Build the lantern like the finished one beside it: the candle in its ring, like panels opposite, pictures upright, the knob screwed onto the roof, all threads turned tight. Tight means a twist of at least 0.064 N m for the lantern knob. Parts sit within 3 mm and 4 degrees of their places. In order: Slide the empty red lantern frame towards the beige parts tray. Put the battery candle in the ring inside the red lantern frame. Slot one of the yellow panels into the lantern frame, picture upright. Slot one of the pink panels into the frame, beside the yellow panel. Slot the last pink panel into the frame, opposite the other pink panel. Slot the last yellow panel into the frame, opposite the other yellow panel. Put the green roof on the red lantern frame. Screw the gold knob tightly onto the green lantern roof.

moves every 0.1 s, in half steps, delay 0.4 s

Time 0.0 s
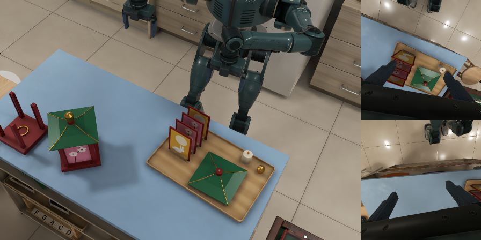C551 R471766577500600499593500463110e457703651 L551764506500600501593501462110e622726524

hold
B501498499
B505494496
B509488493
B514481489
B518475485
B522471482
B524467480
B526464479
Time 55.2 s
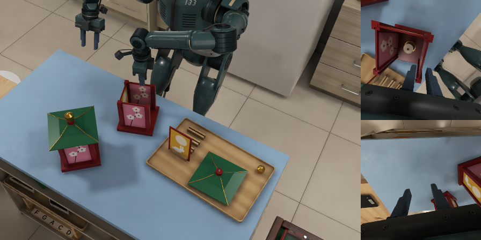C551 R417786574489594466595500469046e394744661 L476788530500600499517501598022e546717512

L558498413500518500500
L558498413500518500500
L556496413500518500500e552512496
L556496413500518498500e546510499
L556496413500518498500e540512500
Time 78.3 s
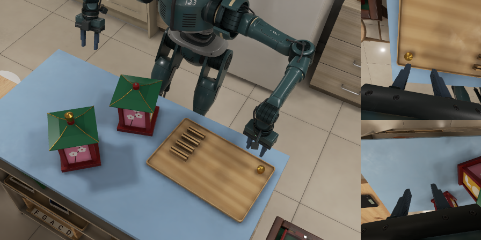C551 R417786574489594466595500469046e394744661 L583806460499600500420499559046e620743526

L502526500500500500500
hold
hold
hold
L500508498
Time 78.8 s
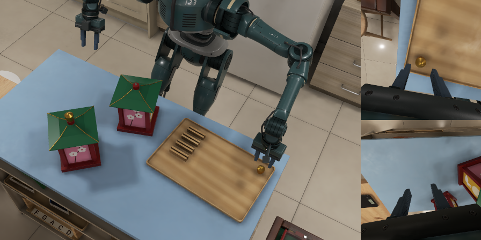C551 R417786574489594466595500469046e394744661 L590818456499600499415500553046e619745524

L501518496
L502532498
L500542498
L500542500
L500534500
L500526500
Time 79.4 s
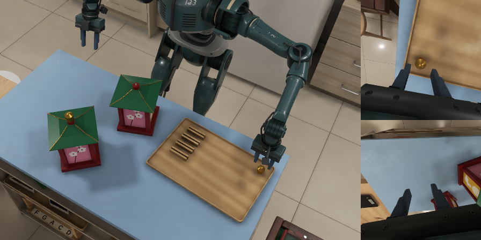C551 R417786574489594466595500469046e394744661 L590821456499600499415500553046e618746524

L502520500
hold
L500504500
hold
hold
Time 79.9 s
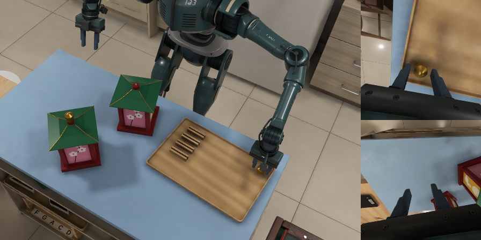C551 R417786574489594466595500469046e394744661 L590830456499600499415500553046e616747521

L500498500500500500460
L500498500500500500460
L500500500500500500460
L500500500500500500467
hold
hold
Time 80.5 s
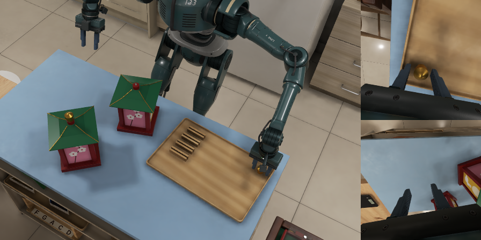C551 R417786574489594466595500469046e394744661 L590831456499600499415500553042e616748521

hold
L500490500
L500476500
L494450503
L489432506
L470424515500496500500
L453430525500490500500
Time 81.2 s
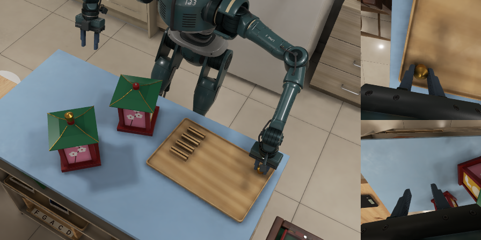C551 R417786574489594466595500469046e394744661 L590831456499600499415500553029e616747521

L442444531500478500500
L436460534500468500500
L425466539502464500500
L412464545502464500500
L406462548500464500500e480478485
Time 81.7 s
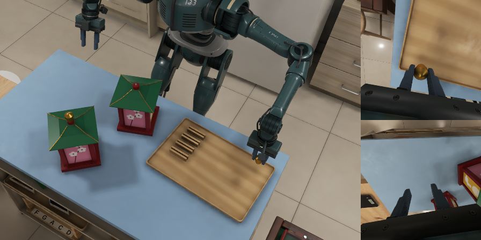C551 R417786574489594466595500469046e394744661 L585814459499600499414500550029e620745525

L406462550500464500500
L408460550500464502500
L406462550500466502500
L406462548500466502500
L406462548502464500500
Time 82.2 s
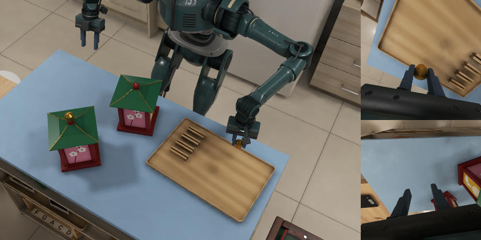C551 R417786574489594466595500469046e394744661 L564804469500600499403500522029e617742523

L408460550502464500500
L408462550500464500500e440460474
L406462550500464502500e434458477
L406462548500464502500e428460480
L406460548500466502500e425464483
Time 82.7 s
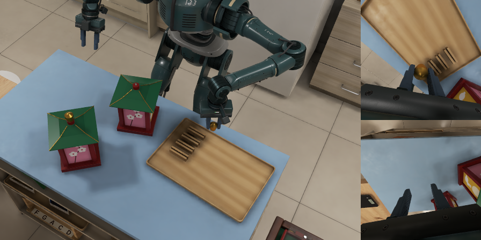C551 R417786574489594466595500469046e394744661 L540794482500600499400500491029e607736516

L408460548500466502500e419462488
L408460550500464500500
L408462550500464500500
L406462550500464502500
L406462548500464502500
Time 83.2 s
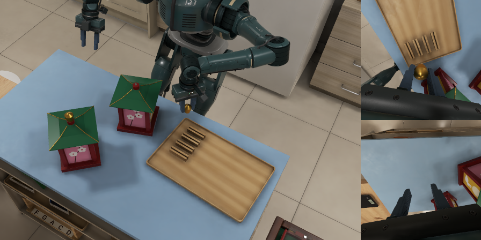C551 R417786574489594467595500469046e394744661 L516784494500600500408500461029e589726510

L408460548500466502500
L408460548500466502500
L418466544500466502500e419468528
L429474539500470500500
L447492528500478500500
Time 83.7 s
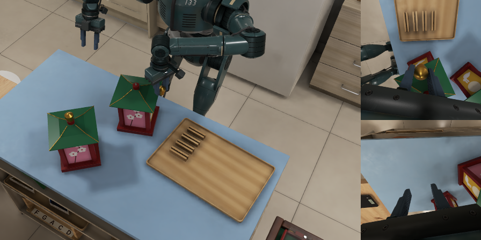C551 R417786574489594467595500469046e394744661 L491774507500600500425500434029e567717509

L462510520500488502500
L481522509
L494526503
L500518500
hold
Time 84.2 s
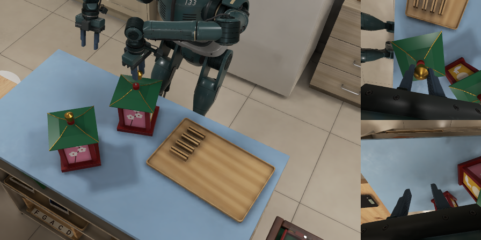C551 R417786574489594466595500469046e394744661 L471767518500600500446500416029e547710515

hold
L500506500500500498500
L502512498502500498500
L502516498502500498500
L500516500
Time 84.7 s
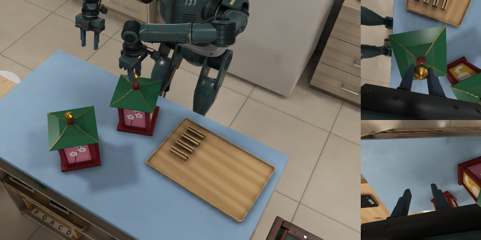C551 R417786574489594466595500469046e394744661 L469771519499600500447500415029e544712515

L500518502
L500516500
L500514498
L500514500
hold
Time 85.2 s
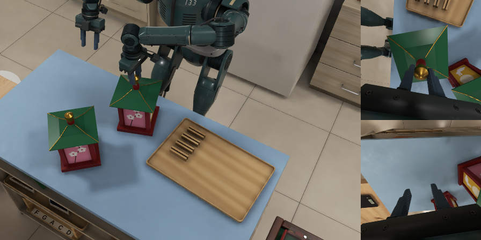C551 R417786574489594466595500469046e394744661 L469775519501600501447501415029e544713514

hold
hold
L500506500500544500500
L500506500500590500500
L500506500502612500500
L500506500502614500500
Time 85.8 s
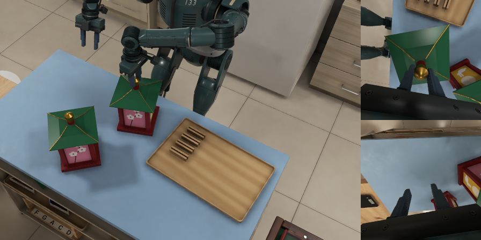C551 R417786574489594466595500469046e394744661 L469777519501600501447501415029e544714514

L500506500502614500500
L500506500502614500500
L498506500502614500500
L498506500502614500500
L498506500502614500500
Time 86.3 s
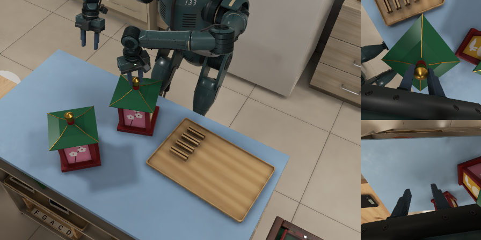C551 R417786574489594466595500469046e394744661 L469777519501600501405501469029e544719512

L498506500502614500500
L498506500502614500500e499514496
L498506500502614500500
L498506500502614500500
L498506500502614500500
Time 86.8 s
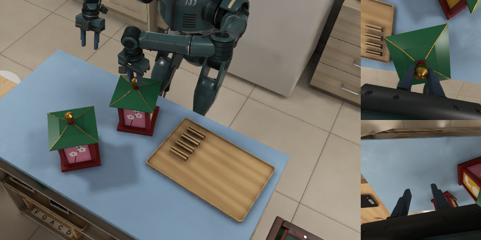C551 R417786574489594466595500469046e394744661 L469777519501600500423500564029e544724510

L498506502502614500500
L498506502502616500500
L498506502504616499500
L498506502504614499500
L498506502502614500500
